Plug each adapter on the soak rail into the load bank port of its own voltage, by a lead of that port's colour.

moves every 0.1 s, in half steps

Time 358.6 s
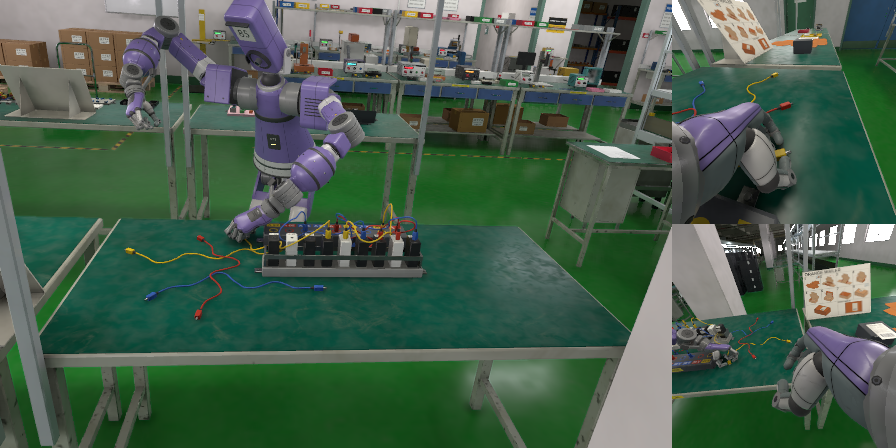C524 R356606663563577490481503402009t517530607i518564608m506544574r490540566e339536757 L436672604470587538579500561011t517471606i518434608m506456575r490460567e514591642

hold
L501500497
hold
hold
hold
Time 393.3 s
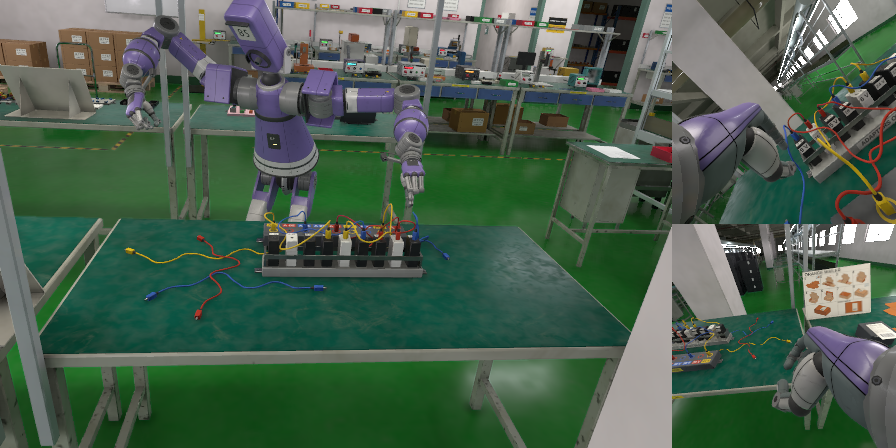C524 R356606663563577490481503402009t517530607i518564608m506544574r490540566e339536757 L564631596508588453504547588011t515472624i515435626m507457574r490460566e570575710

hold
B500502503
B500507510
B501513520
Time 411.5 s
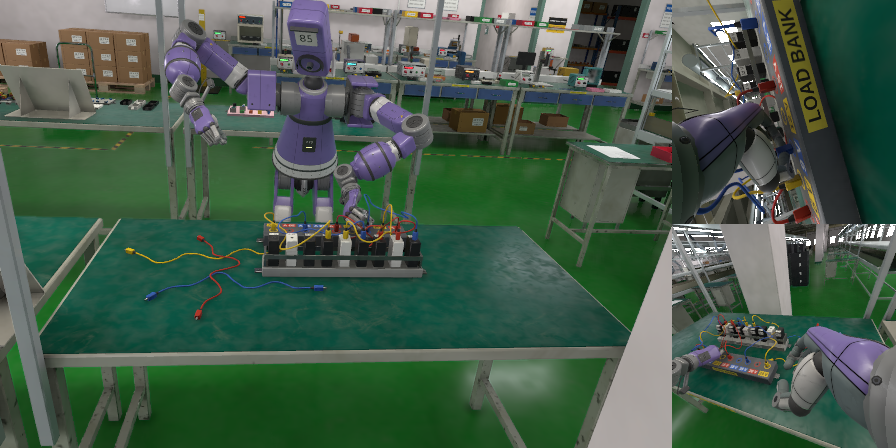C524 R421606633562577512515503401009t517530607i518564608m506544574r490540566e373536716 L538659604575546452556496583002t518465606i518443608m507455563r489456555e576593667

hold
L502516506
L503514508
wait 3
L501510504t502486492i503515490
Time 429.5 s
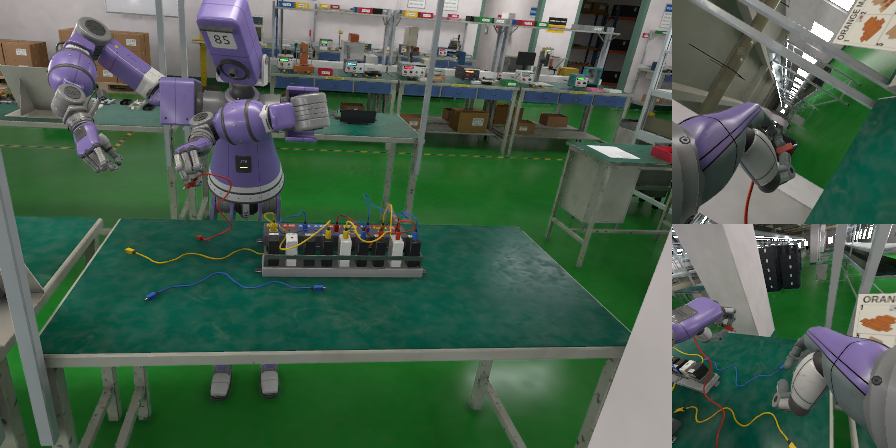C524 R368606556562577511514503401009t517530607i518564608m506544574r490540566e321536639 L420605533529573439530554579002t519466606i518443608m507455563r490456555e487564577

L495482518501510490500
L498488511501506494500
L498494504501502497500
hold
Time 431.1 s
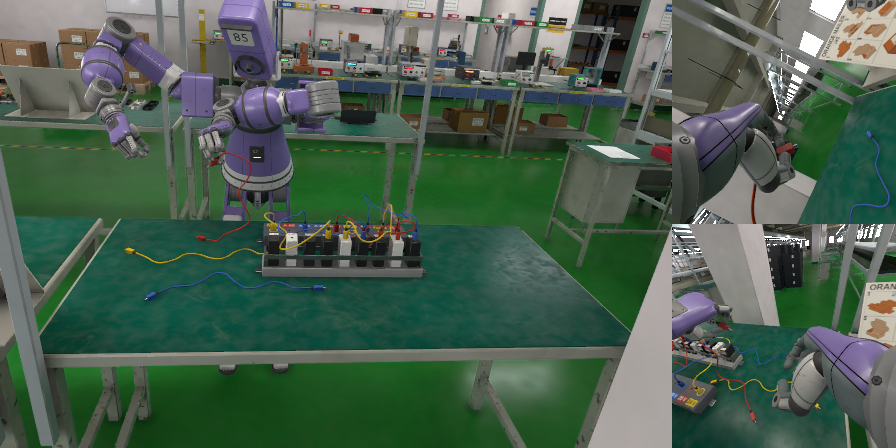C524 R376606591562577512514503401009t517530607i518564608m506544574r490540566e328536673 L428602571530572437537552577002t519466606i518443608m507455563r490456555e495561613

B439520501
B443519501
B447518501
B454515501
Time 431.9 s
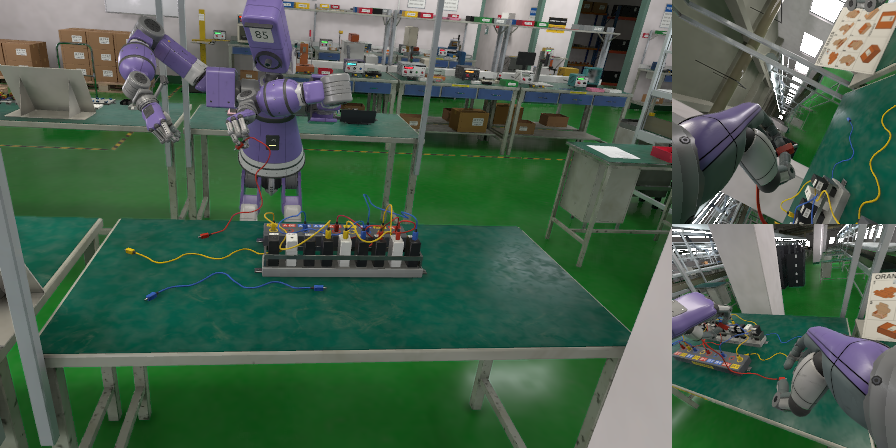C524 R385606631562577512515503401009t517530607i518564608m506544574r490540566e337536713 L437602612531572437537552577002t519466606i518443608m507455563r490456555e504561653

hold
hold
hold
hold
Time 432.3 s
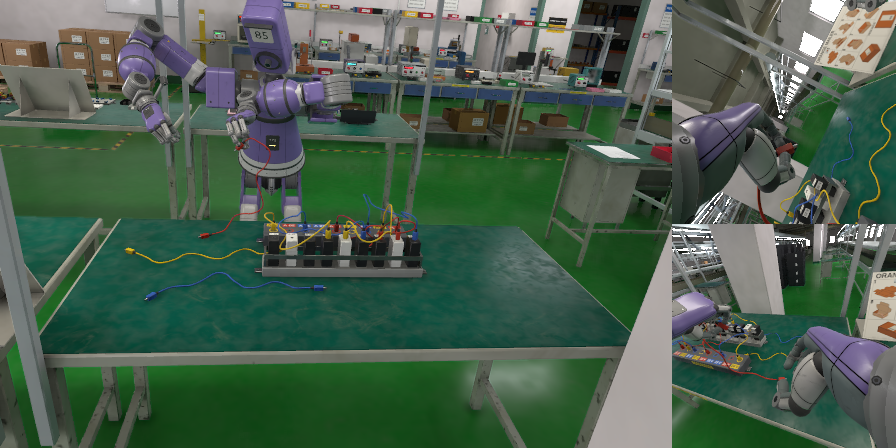C524 R385606630562577512515504401009t517530607i518564608m506544574r490540566e337536713 L437602610531572438537552577002t519466606i518443608m507455563r490456555e504561653

hold
hold
hold
Lt499492496
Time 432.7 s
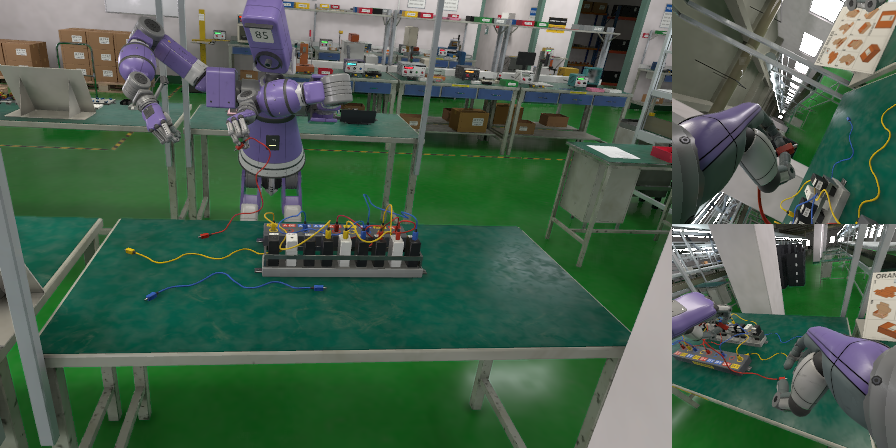C524 R385606630562577512515503401009t517530607i518564608m506544574r490540566e337536713 L437602611531572438537552577002t519466606i518443608m507455563r490456555e504561653

hold
hold
hold
hold
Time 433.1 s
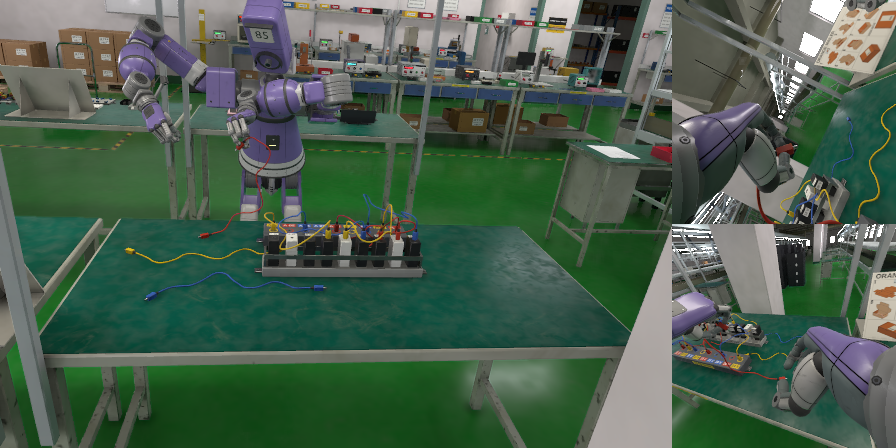C524 R385606630562577512515503401009t517530607i518564608m506544574r490540566e337536713 L437602611531572438537552577002t518466606i518443608m507455563r490456555e504561653

hold
L517502503501502497500
L535504506500506493500
L544508505500512488500
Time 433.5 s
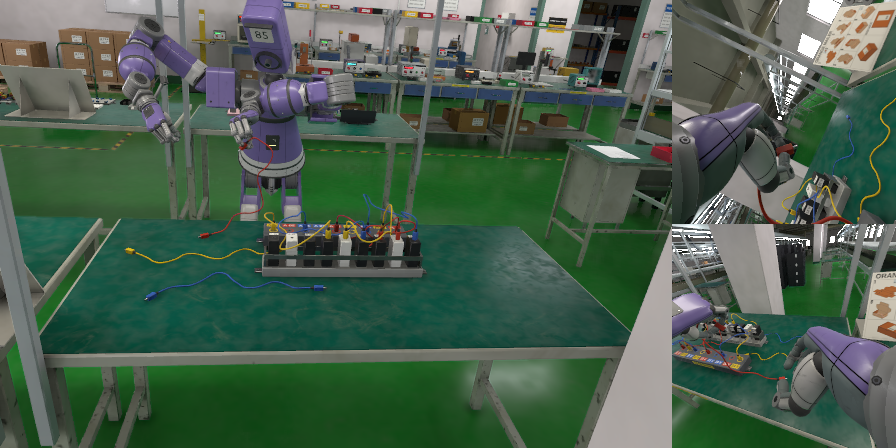C524 R385606630562577512515503401009t517530607i518564608m506544574r490540566e337536713 L440602612531571437540551577002t518466606i518443608m507455563r490456555e508561654

L545514504499518484500
L544518502499522477500e554488520
L542522501500522474500e552486521
L536522500501524476500e550490522
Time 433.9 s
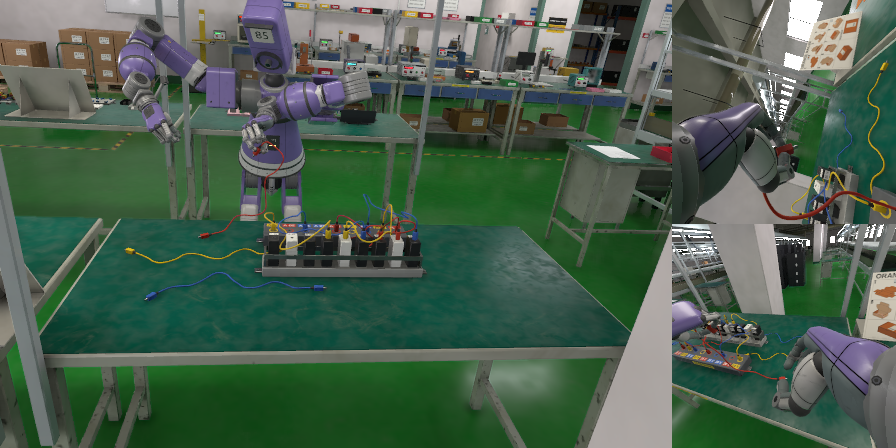C524 R385606630562577512515503401009t517530607i518564608m506544574r490540566e337536713 L450606612532565431559543568002t518466606i518443608m507455563r490456555e521559658

L534524497501524476500e548496521
L533526495500526474500e546498522
L531526496500526474500e541498523
L532528494500524474500e541496523
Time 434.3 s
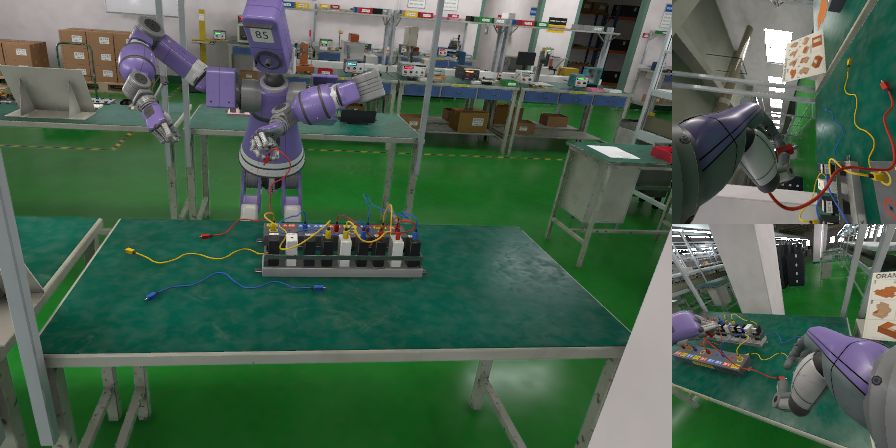C524 R385606630562577512515503401009t517530607i518564608m506544574r490540566e337536713 L457611611530559425578530555002t518466606i518443608m507455563r490456555e531558662

L531532492500524474500e536496522
L532536491500526474500e536504522
L534538490498526475500e536506522
L534544487499524477500e534516519
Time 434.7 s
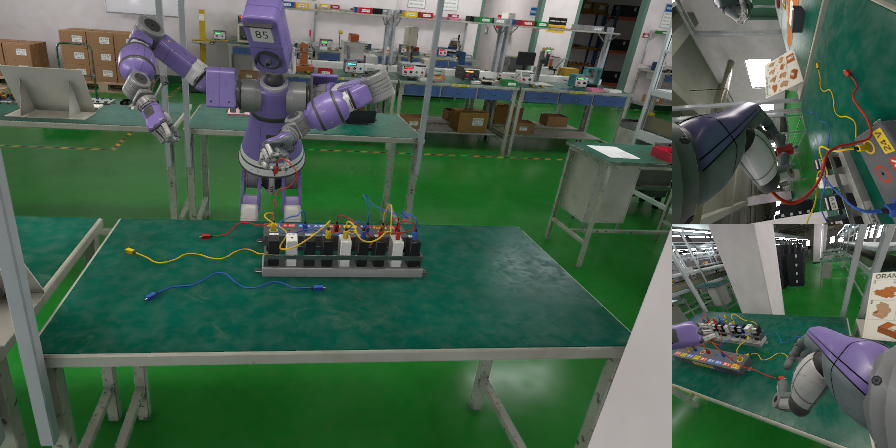C524 R385606630562577512515503401009t517530607i518564608m506544574r490540566e337536713 L464619609526552419591513538002t518466606i518443608m507455563r490456555e539559667

L533552485501522476500e539536515
L536564479501524476500e540560514
L537574473500522478500
L532582469499516484500t501491496i502510494e522562505
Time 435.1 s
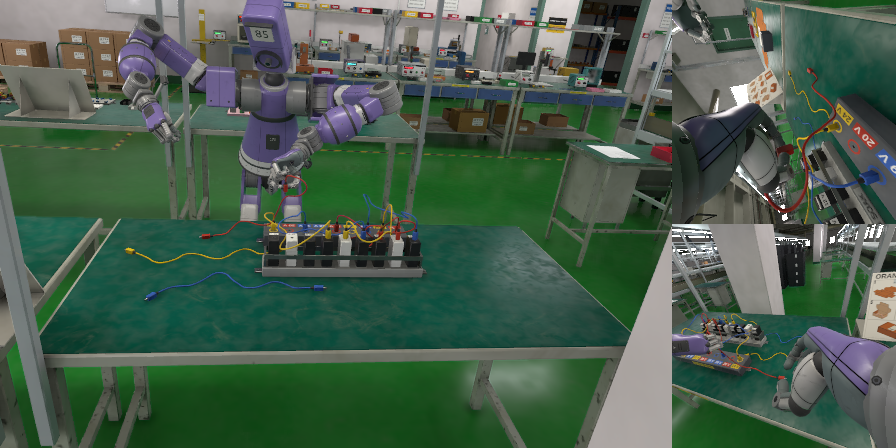C524 R385606630562577512515503401009t517530607i518564608m506544574r490540566e337536713 L472632604521548415597496522002t518466606i518443608m507455563r490456555e546569670

L525582469500512488500t501492497i502509495e512572500
L516570473500506493500e505558497
L507554478499504496500t501490495i502510495e496542493
L502540484t501491496e493530493
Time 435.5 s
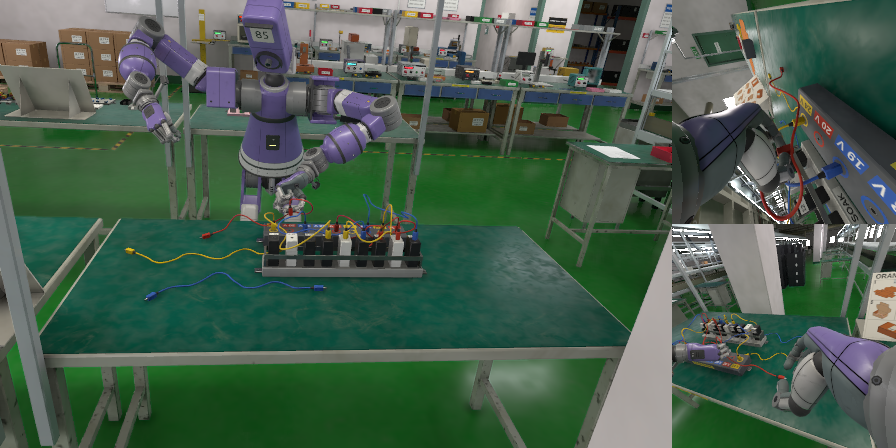C524 R385606630562577512515503401009t517530607i518564608m506544574r490540566e337536713 L475648598519546413598490516002t518466606i519443608m507455563r490456555e547582669

L501524490e494518494
L499510496e495508496
hold
hold
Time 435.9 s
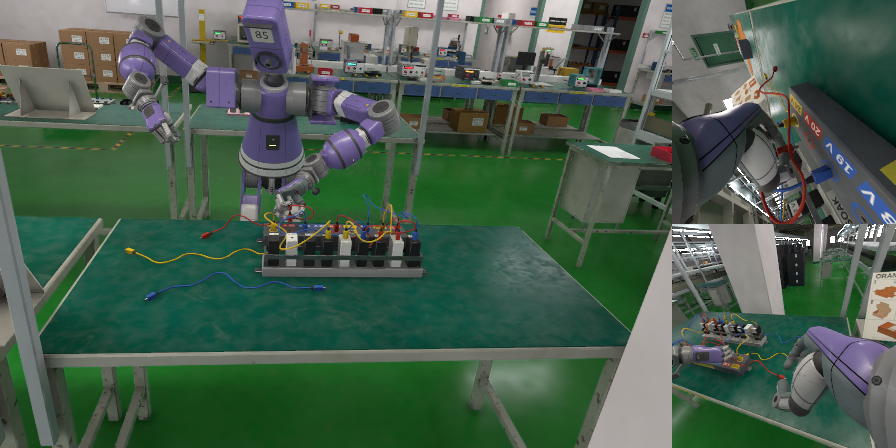C524 R385606630562577512515503401009t517530607i518564608m506544574r490540566e337536713 L475651597519546413598490516002t518466606i519443608m507455563r490456555e547584669

L500500500
hold
hold
hold
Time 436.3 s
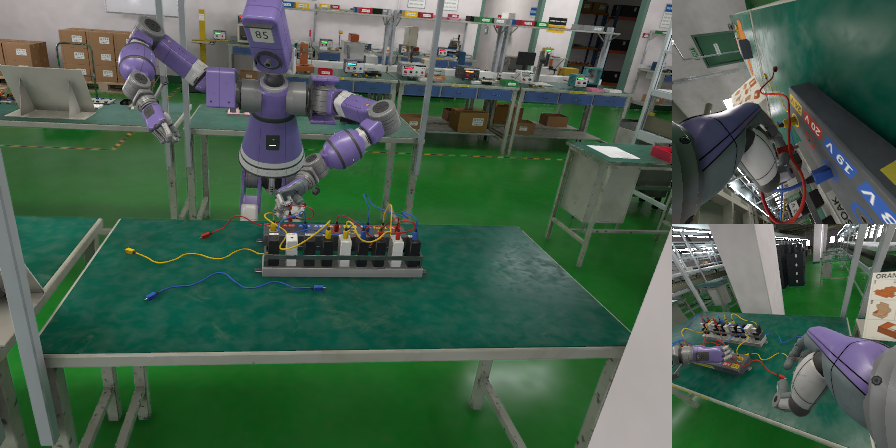C524 R385606630562577512515503401009t517530607i518564608m506544574r490540566e337536713 L475651597519546413598490516002t518466606i519443608m507455563r490456555e547584669

hold
hold
hold
hold
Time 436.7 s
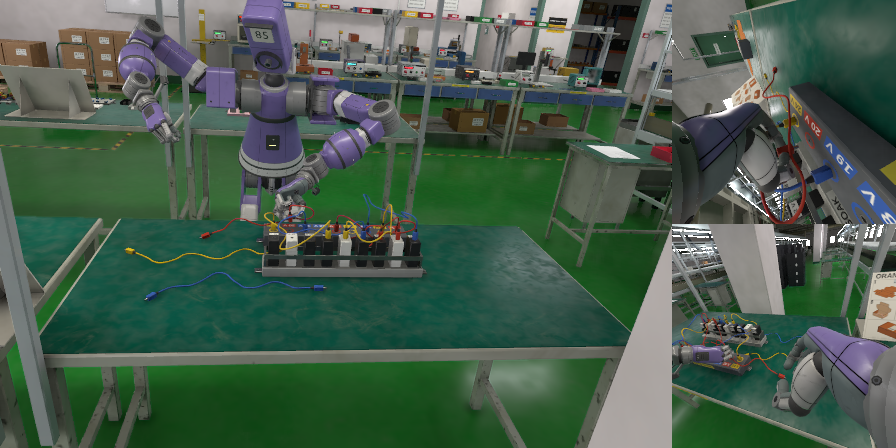C524 R385606630562577512515503401009t517530607i518564608m506544574r490540566e337536713 L475651597519546413598490516002t518466606i519443608m507455563r490456555e547584669

hold
hold
hold
hold
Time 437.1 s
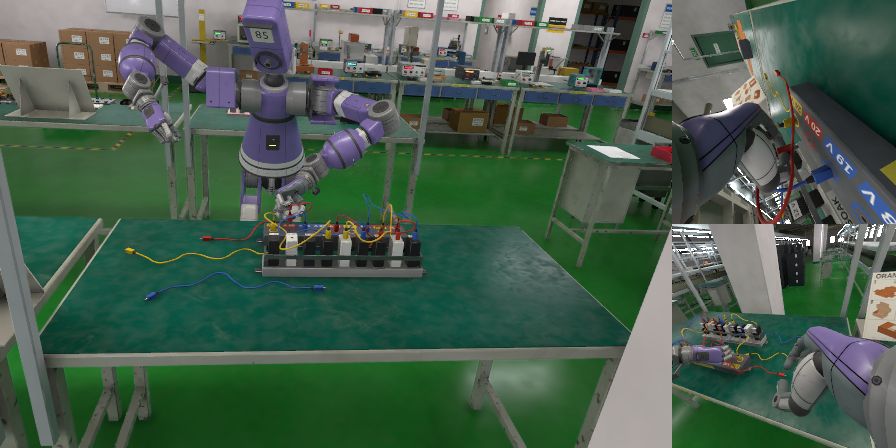C524 R385606630562577512515503401009t517530607i518564608m506544574r490540566e337536713 L475651597519546413598490516002t518466606i519443608m507455563r490456555e547584669

hold
hold
hold
hold
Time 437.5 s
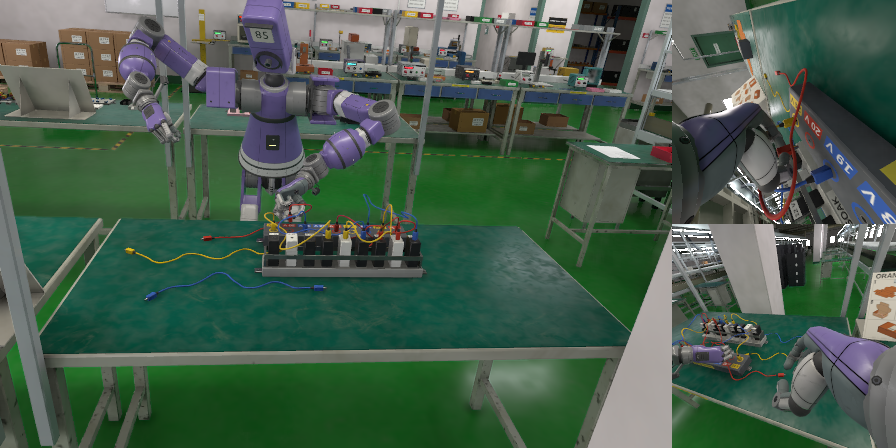C524 R385606630562577512515503401009t517530607i518564608m506544574r490540566e337536713 L475651597519546413598490516002t518466606i519443608m507455563r490456555e547584669

L500510500499500506500
L498520501499500510500
L501520502
L500514500
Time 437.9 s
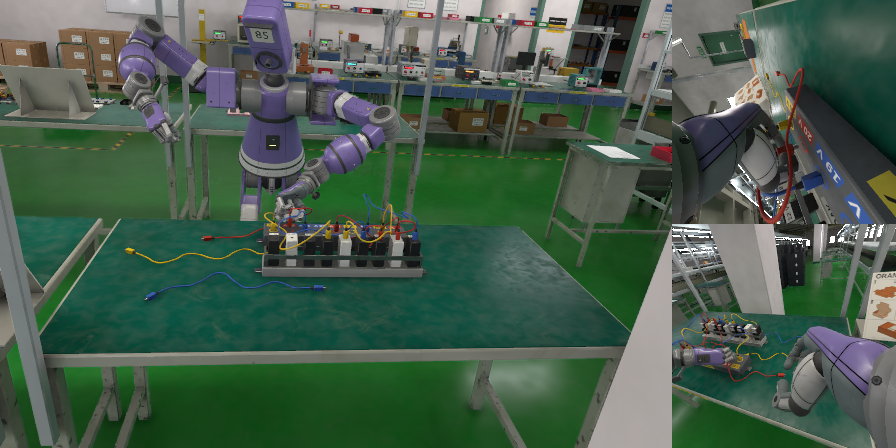C524 R385606630562577512515503401009t517530607i518564608m506544574r490540566e337536713 L475654597517547413599494516002t518466606i519443608m507455563r490456555e548589670

L500510500
L498508501
L500504500
L500504500
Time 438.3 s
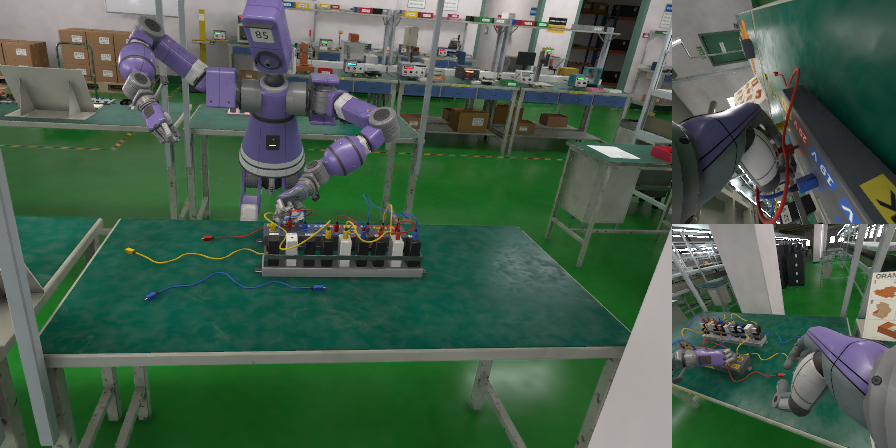C524 R385606630562577512515503401009t517530607i518564608m506544574r490540566e337536713 L475656597517547413599494516002t518466606i519443608m507455563r490456555e548590670

L500504500
L498504501
L498506501
L501508502
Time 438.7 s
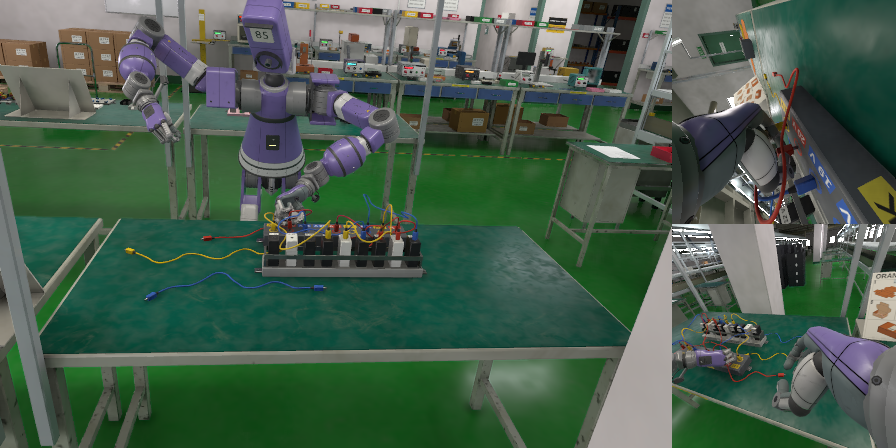C524 R385606630562577512515503401009t517530607i518564608m506544574r490540566e337536713 L475657597517547413599494516002t517466606i519443608m507455563r490456555e547591670

L501508502t501488494i502511493
Lt502487493i503513492
L501506502t502485492i503515491
Lt503483490i504517489
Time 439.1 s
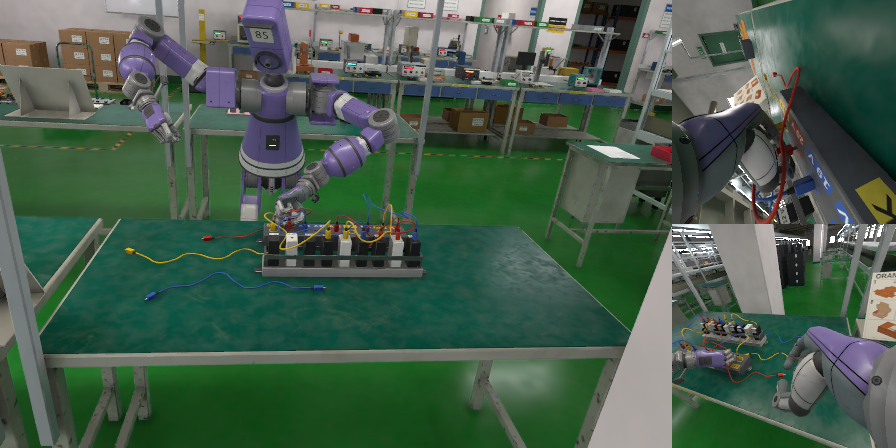C524 R385606630562577512515503401009t517530607i518564608m506544574r490540566e337536713 L475657597517547413599494516002t517466606i518443608m507455563r490456555e547591670

Lt503481489i504518488
L503506501t503480488i504519487
hold
hold
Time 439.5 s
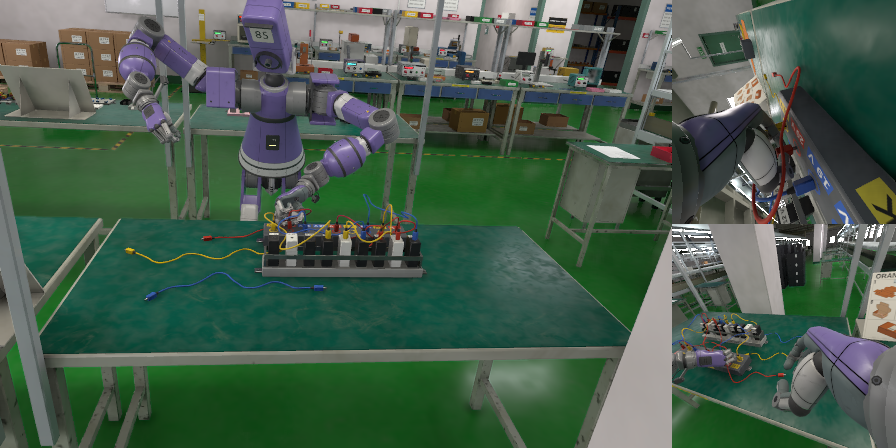C524 R385606630562577512515503401009t517530607i518564608m506544574r490540566e337536713 L475657597517547413599494516002t517466606i519443608m507455563r490456555e547591670

L503508501
L504510502
L504512502
L504514502
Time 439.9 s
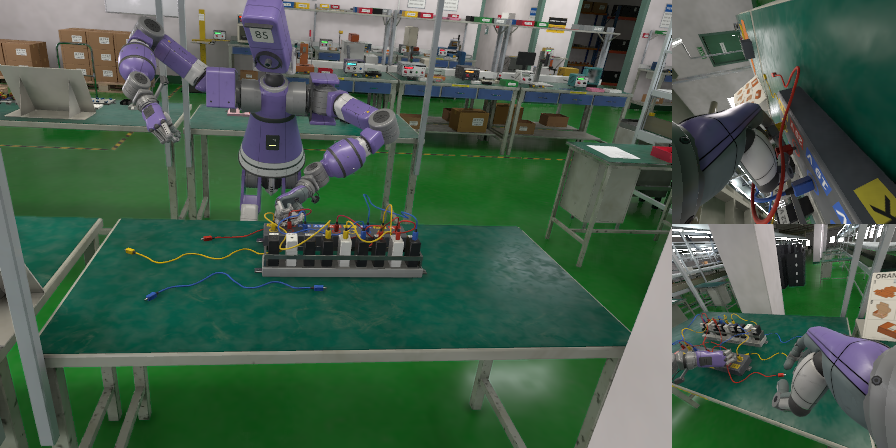C524 R385606630562577512515503401009t517530607i518564608m506544574r490540566e337536713 L475658597517547413599494516002t517465606i519443608m507455563r490456555e547592670

L504514502
L504514502
L504516502
L504518502
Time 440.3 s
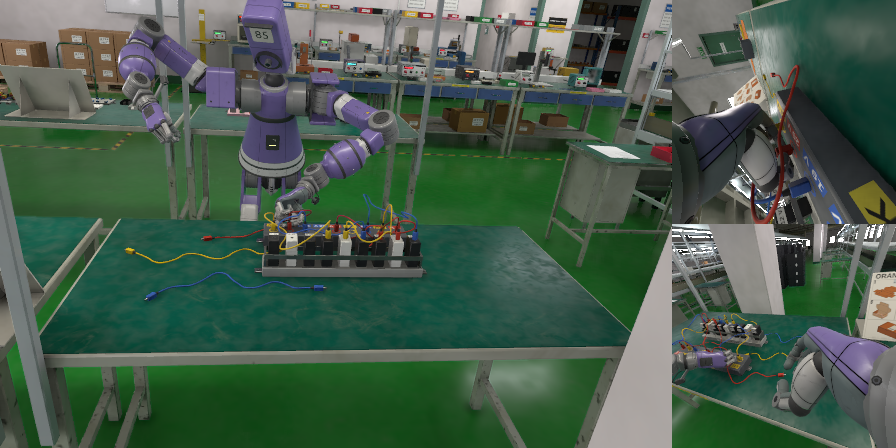C524 R385606630562577512515503401009t517530607i518564608m506544574r490540566e337536713 L475659597517546413599494516002t517465606i519443608m507455563r490456555e547593670

L504516502
L505514504
L503514505
L503516505
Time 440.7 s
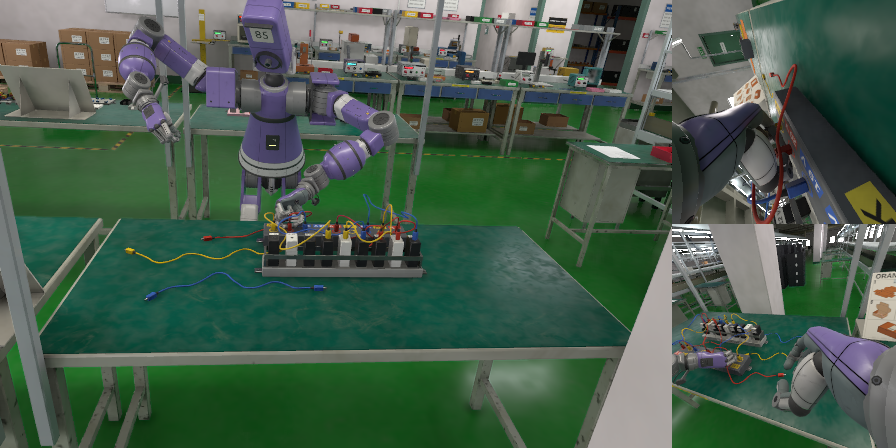C524 R385606630562577512515503401009t517530607i518564608m506544574r490540566e337536713 L475659597517546413599494516002t516465606i519443608m507455563r490456555e547594670

L505516504
L506514506503500501500
hold
hold
L502508503500500500500t503484491i503516490
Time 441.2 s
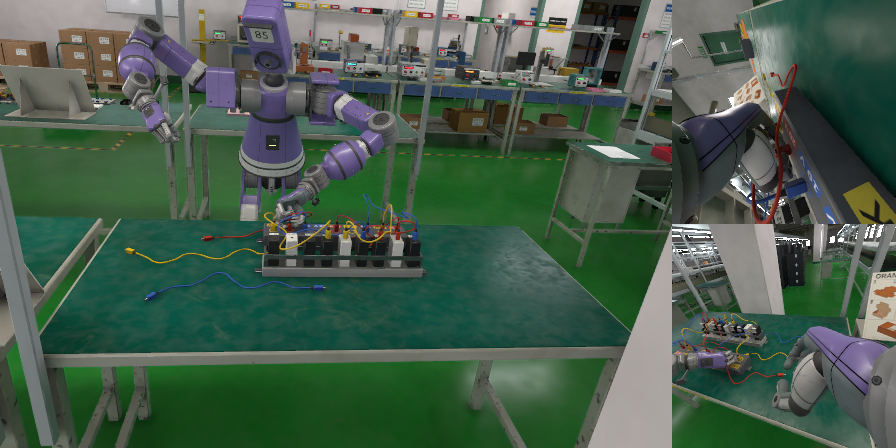C524 R385606630562577512515503401009t517530607i518564608m506544574r490540566e337536713 L475659597516547413599495516001t516465606i519443608m507455563r490456555e547594670

L501504502t503489494i502512493
L501500502t503491496i502510495
L500496500t502493497i501508496e498492497
L500496500t502495497i502507496e498492497
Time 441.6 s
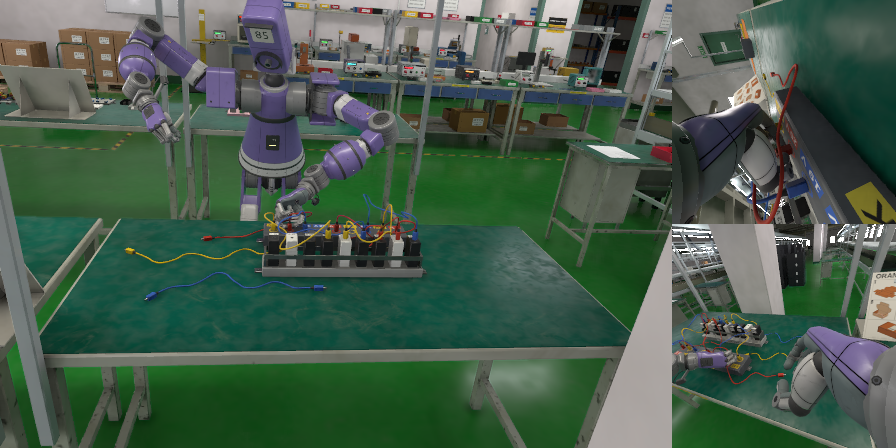C524 R385606630562577512515503401009t517530607i518564608m506544574r490540566e337536713 L475659597516547413599495516002t517466607i518443609m507455563r490456555e547593670

Lt501496498i501505498e500496500
Lm500500501r500501501
Lt500497498m500500502r500501502
Li500504498m500500503r500501503
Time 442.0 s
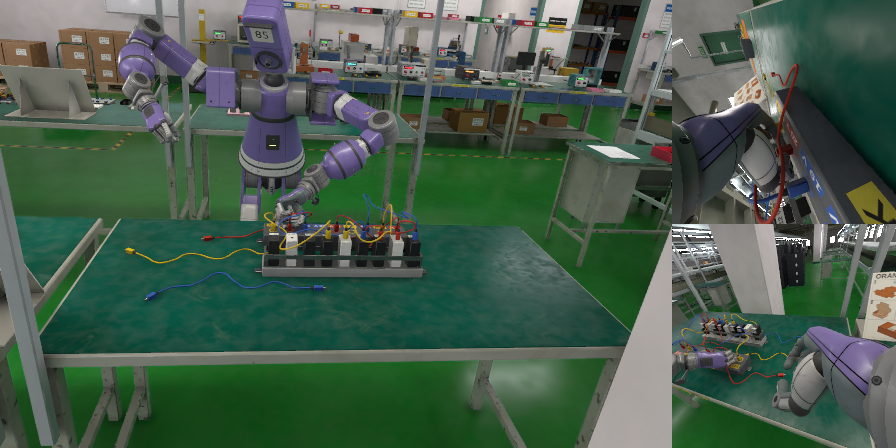C524 R385606630562577512515503401009t517530607i518564608m506544574r490540566e337536713 L475659597516547413599495516002t518466607i519443609m507455564r490457557e547593670

Lt500497499m500501503r500501503
Lt500497499m500501503r500501503
hold
Lt500498499i500503499
Lt500499500i500501500m500500499r500500499
Lt500501500i500499500
Lt500501500i500499500
Lt500502500i500498499
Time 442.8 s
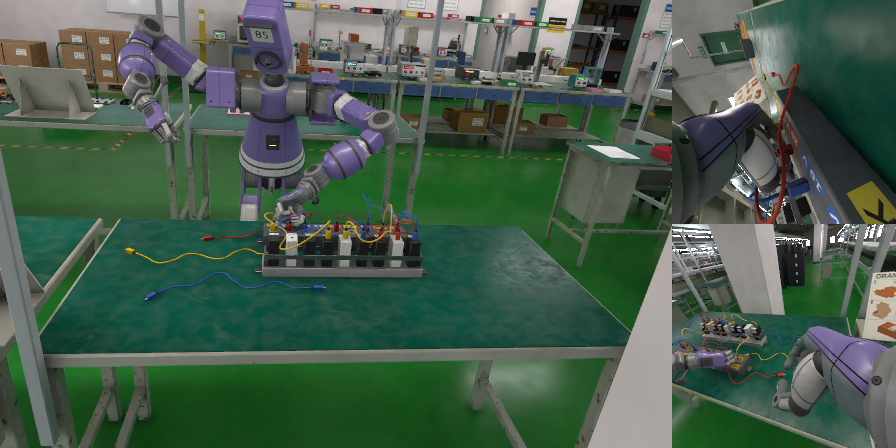C524 R385606630562577512515503401009t517530607i518564608m506544574r490540566e337536713 L475659597516546413599495516004t518467607i518442609m507456567r490458559e547593670

Lt500503500i500498499
Lt500505499i500493499m500500501r500500501
Lt500503500i499493500m500500504r500501504
Lt500502500i499493500m500500506r500501505
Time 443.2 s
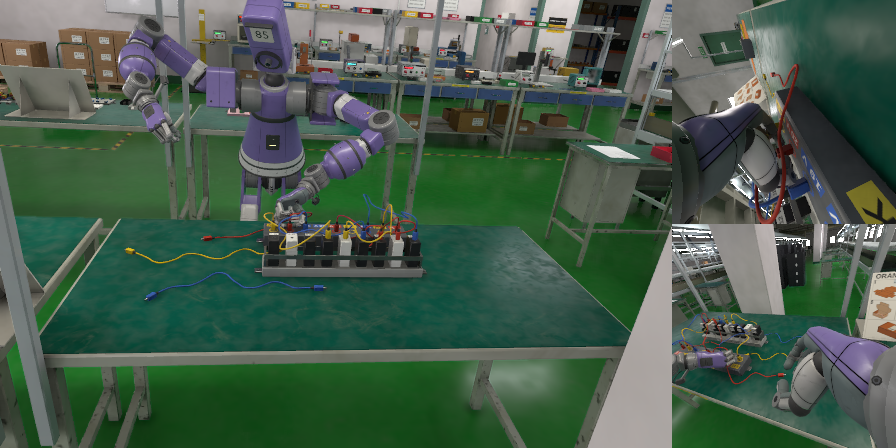C524 R385606630562577512515503401009t517530607i518564608m506544574r490540566e337536713 L475659597516547413599495516009t518471606i518438607m507456568r490459560e547593670

Lr500501505
Li499496500m499500504
Lr500500502
L498498501i499496501
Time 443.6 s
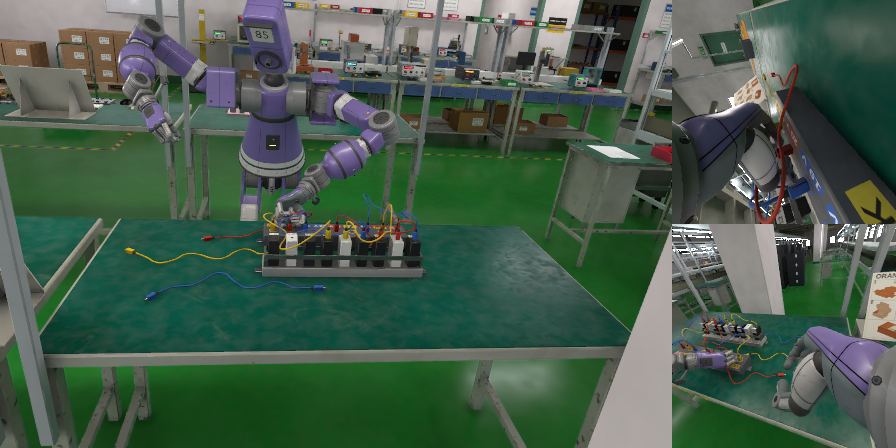C524 R385606630562577512515503401009t517530607i518564608m506544574r490540566e337536713 L475659597516547413599495516009t518471606i518436607m506457574r490460565e547593670

L496492512t500502500
L493484529
L491476542t500499500i500501501
L492474546t500498500i500503500
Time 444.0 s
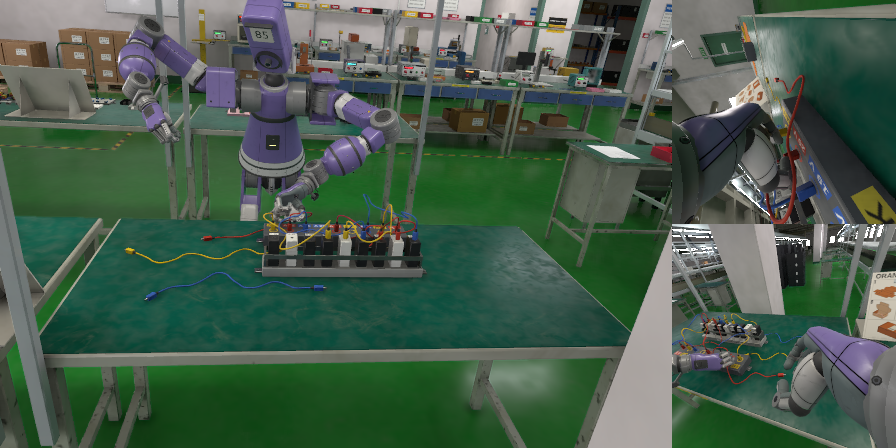C524 R385606630562577512515503401009t517530607i518564608m506544574r490540566e337536713 L474655603516547413599495516013t518472606i517433608m506457574r490460566e549591671

L494480538e509486506
L497488524e504490502
L498494511e500494500
Li500501500
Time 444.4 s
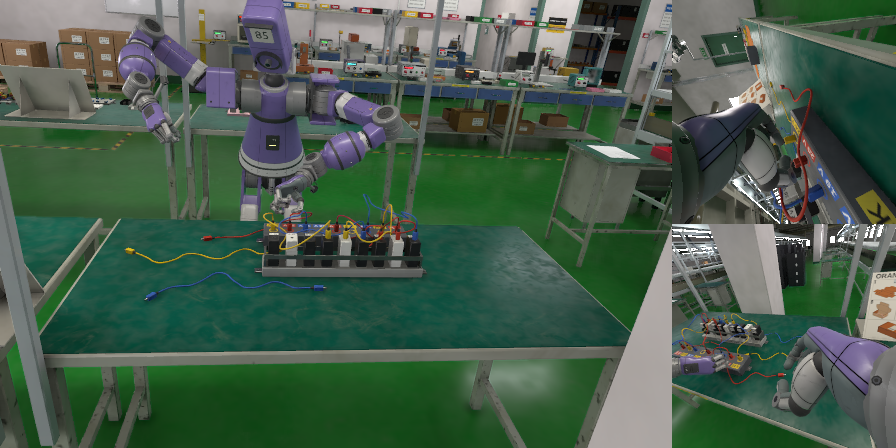C524 R385606630562577512515503401009t517530607i518564608m506544574r490540566e337536713 L473652609516547413599495516010t518470606i517435608m506457574r490460566e551589672

hold
hold
hold
R499498498496496501500t500498500i499501500 L504484502
R495494496489492502500 L507464507501498504500
